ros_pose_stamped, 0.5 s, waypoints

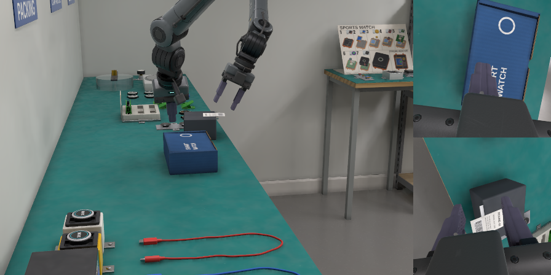R 290 -178 135, 44 -1 -90, 90 1 44, 52. L 470 63 151, -3 -47 -88, -100 -6 7, 0. Base. Camera 496 1607 521, -8 -96 -27, -100 8 -1
right_pose: {position: {x: 0.2899, y: -0.1778, z: 0.1346}, orientation: {x: 0.686, y: 0.691, z: 0.158, w: 0.164}}
right_gripper: {position: 0.0525}
left_pose: {position: {x: 0.4696, y: 0.0627, z: 0.1509}, orientation: {x: 0.712, y: -0.658, z: 0.153, w: 0.191}}
left_gripper: {position: 0.0000}
base: {forward: 0.0000, left: 0.0000, turn_left: 0.000}

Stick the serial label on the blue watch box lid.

right_pose: {position: {x: 0.2487, y: -0.2328, z: 0.1344}, orientation: {x: 0.667, y: 0.615, z: 0.285, w: 0.310}}
left_pose: {position: {x: 0.4696, y: 0.0628, z: 0.1506}, orientation: {x: 0.712, y: -0.658, z: 0.152, w: 0.191}}
base: {forward: 0.0000, left: -0.0001, turn_left: 0.000}
